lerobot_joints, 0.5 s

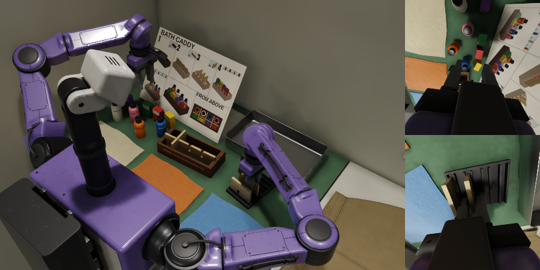R joints 95 51 88 111 -51 -110 15, 466 -173 56, 0 0 -100, 99 -14 0, 19. L joints 143 54 47 94 82 112 -99, 504 326 202, 0 0 -100, 100 -2 0, 45. Torso joints 609. Base. Camera -251 -552 1062, 55 45 -70, 63 -78 0
{"right_j1.pos": 94.5, "right_j2.pos": 50.5, "right_j3.pos": 88.2, "right_j4.pos": 111.3, "right_j5.pos": -51.0, "right_j6.pos": -110.1, "right_j7.pos": 14.5, "right_grip.pos": 20, "left_j1.pos": 143.2, "left_j2.pos": 53.5, "left_j3.pos": 47.3, "left_j4.pos": 93.7, "left_j5.pos": 81.8, "left_j6.pos": 112.4, "left_j7.pos": -98.6, "left_grip.pos": 48, "t1.pos": 609.3, "forward.pos": 0.0, "left.pos": 0.0, "turn_left.pos": 0.0}

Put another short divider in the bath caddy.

{"right_j1.pos": 97.9, "right_j2.pos": 50.3, "right_j3.pos": 88.1, "right_j4.pos": 110.9, "right_j5.pos": -47.0, "right_j6.pos": -112.3, "right_j7.pos": 15.5, "right_grip.pos": 0, "left_j1.pos": 143.2, "left_j2.pos": 53.6, "left_j3.pos": 47.3, "left_j4.pos": 93.7, "left_j5.pos": 81.8, "left_j6.pos": 112.5, "left_j7.pos": -98.6, "left_grip.pos": 48, "t1.pos": 609.3, "forward.pos": 0.0, "left.pos": 0.0, "turn_left.pos": 0.0}
